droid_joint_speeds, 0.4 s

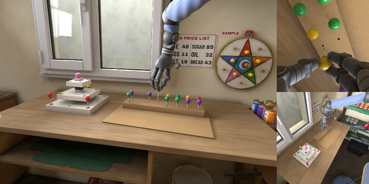R joints 110 55 -123 93 -61 14 -17, 825 -441 974, 11 18 -98, -83 56 1, 13, tips 0 -19 176, 15 18 178, -15 16 178. Torso joints 740. Base. Camera -104 -498 1196, 95 17 -26, 19 -98 2

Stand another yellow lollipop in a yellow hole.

[0.10, 0.01, 0.10, 0.45, -0.08, -0.19, 0.68, 1.00, 0.000, 0.000, 0.000, 0.000, 0.000, 0.000, 0.000, 0.000, 0.000, -0.001, 0.000, 0.000, 0.000]
